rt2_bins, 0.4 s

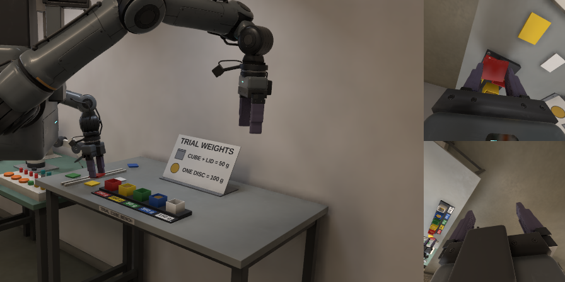R 590 -152 419, 0 0 -100, 0 -100 0, 94. L 164 573 84, 14 -9 -99, 53 85 0, 49. Base. Camera 291 -1176 595, 19 96 -20, 98 -19 5

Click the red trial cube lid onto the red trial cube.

0 128 128 128 128 128 128 0 167 128 129 141 150 84 150 128 128 128
